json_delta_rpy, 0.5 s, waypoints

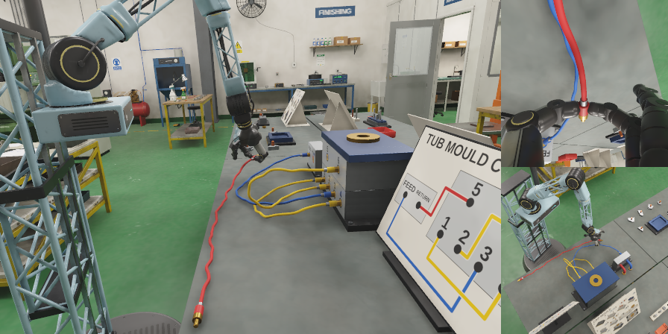R 631 254 86, 28 34 -90, -49 85 17, 9, tips 0 -19 156, 30 94 177, 0 14 160, -30 94 177. Camera 260 -1000 457, 26 92 -30, 96 -29 -5

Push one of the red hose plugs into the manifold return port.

{"arm": {"position": {"x": 56.7, "y": -18.8, "z": 3.7}, "rotation": {"roll": 2.6, "pitch": 1.7, "yaw": -20.4}, "grip": 0.00, "thumb": {"thumb_x": 0.0, "thumb_y": 20.7, "thumb_z": -12.2}, "index": {"index_x": 0.0, "index_y": -0.1, "index_z": 0.1}, "middle": {"middle_x": 0.0, "middle_y": -34.1, "middle_z": -25.4}, "ring": {"ring_x": 0.0, "ring_y": 0.3, "ring_z": -0.1}}}
